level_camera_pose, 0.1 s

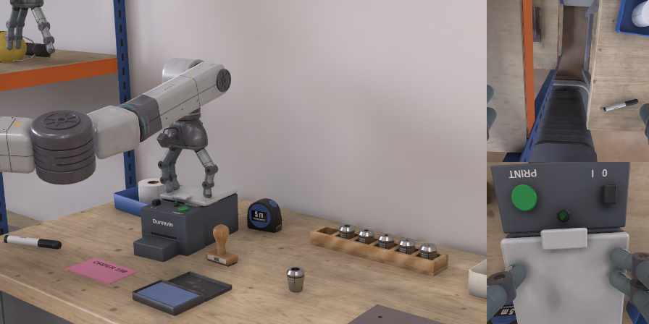R -127 471 1640, -1 100 1, -82 -1 57, 75, tips 0 -47 145, 12 45 146, -12 46 146. L -500 190 1901, 0 100 0, 75 0 -67, 126, tips 0 75 145, 12 -74 147, -12 -74 147. Camera 1484, -1 25 97, 100 3 0
R468618660499600501418499557075t500500500i500500500m500500500 L375547725500600500575500433126t500500500i500500500m500500500

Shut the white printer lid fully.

R469616660500600500418500557075i500501501m500500501 L375548725500600500575500433126
